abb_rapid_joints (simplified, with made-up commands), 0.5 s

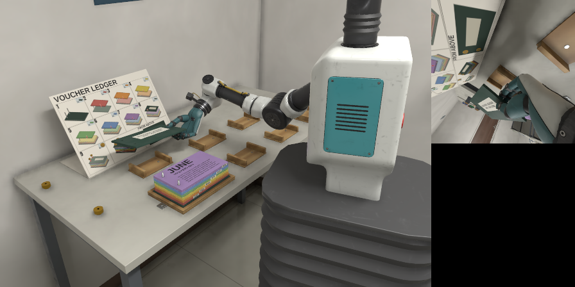R joints 41 27 60 83 -90 103, 612 -252 116, 33 93 17, 5 16 -99, 0, tips 16 37 124, 22 52 124, 5 51 123, -12 48 120, -27 52 109. Torso joints 333. Base. Camera -25 753 651, 37 -81 -45, -91 -40 -2
MoveAbsJ [41.3,26.8,60.1,83.1,-89.5,102.9], v10, fine, tool0;
g_MoveTo 0.0;
Set_thumb [16.4,37.0,124.3];
Set_index [21.8,52.2,124.5];
Set_middle [4.9,50.6,123.2];
Set_ring [-12.4,48.2,119.9];
Set_little [-27.4,51.8,109.0];
Set_torso [332.6];
Set_base [0.0,0.0,0.0];

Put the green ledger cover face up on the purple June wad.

MoveAbsJ [30.6,30.1,78.0,85.7,-86.7,110.5], v150, fine, tool0;
Set_thumb [20.3,78.7,100.0];
Set_index [18.9,32.0,114.0];
Set_middle [4.9,45.0,121.0];
Set_ring [-11.5,45.6,118.8];
Set_little [-27.3,50.7,109.0];
